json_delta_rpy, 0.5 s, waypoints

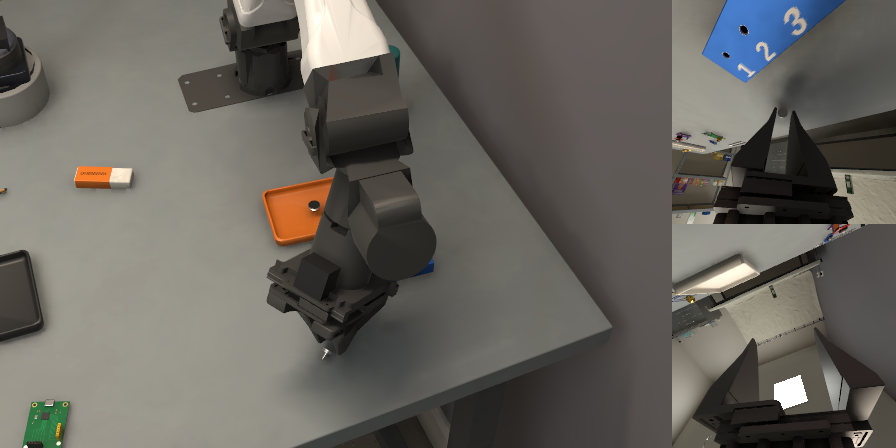R 266 -324 905, 96 22 -16, -19 97 17, 75. L 461 259 798, 26 -38 -89, 81 59 -2, 20. Camera 977 91 1593, -62 20 -76, 32 95 0

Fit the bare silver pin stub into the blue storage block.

{"right": {"position": {"x": 0.0, "y": 0.1, "z": 0.0}}, "left": {"position": {"x": 0.8, "y": 0.0, "z": -4.5}, "rotation": {"roll": -0.1, "pitch": 0.4, "yaw": 0.4}, "grip": 0.21}}
